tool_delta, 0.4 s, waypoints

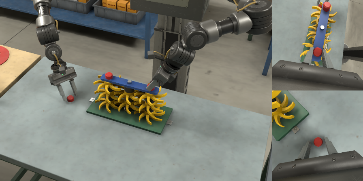R -286 1061 1197, 31 87 -40, -79 0 -61, 46. L 68 901 1085, -48 86 19, 38 1 93, 29. Base. Camera 1932, 1 65 76, 100 -1 0

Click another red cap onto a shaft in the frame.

R502504502500500500500 L492500511499498500472 B500500500
